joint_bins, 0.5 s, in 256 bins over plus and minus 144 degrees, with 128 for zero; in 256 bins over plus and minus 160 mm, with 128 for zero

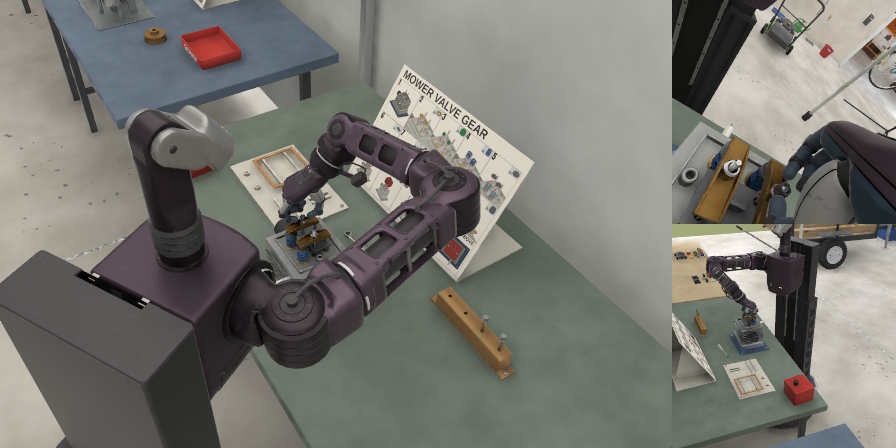R joints 97 23 -100 95 131 -71 -75, 397 29 187, 1 -1 -100, -74 67 -1, 8, tips 15 25 90, 15 55 91, 6 36 62, -9 34 56, -18 33 50. Torso joints 654. Base. Camera -376 -467 1080, 62 34 -70, 49 -87 1

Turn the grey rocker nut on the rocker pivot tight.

129 126 126 126 130 126 122 26 128 128 128 128 128 128 128 128 128 128 128 128 128 128 128 128 128 128 128
